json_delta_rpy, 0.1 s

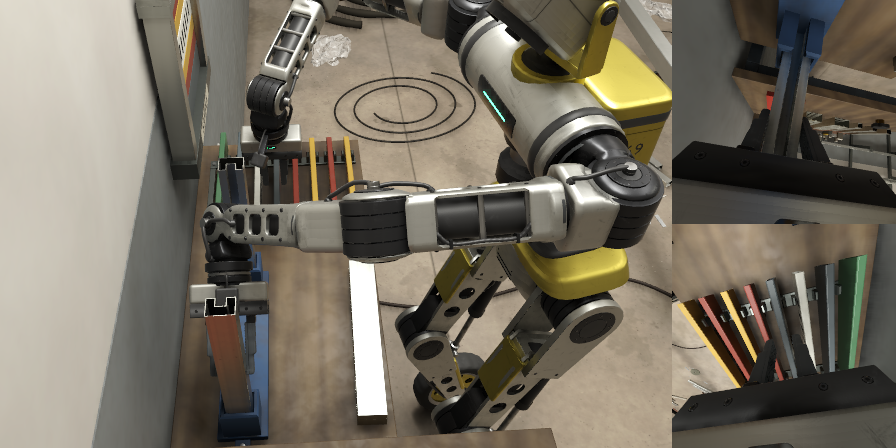R 393 -295 849, -2 -9 -100, 98 -20 0, 24. L 544 151 905, 16 77 -62, -98 20 0, 40. Base. Camera 548 744 1790, -18 -67 -72, -97 26 0

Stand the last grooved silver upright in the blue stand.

{"left": {"position": {"x": 0.1, "y": 0.3, "z": -2.2}, "rotation": {"roll": 0.0, "pitch": 0.1, "yaw": 0.1}, "grip": 0.53}}
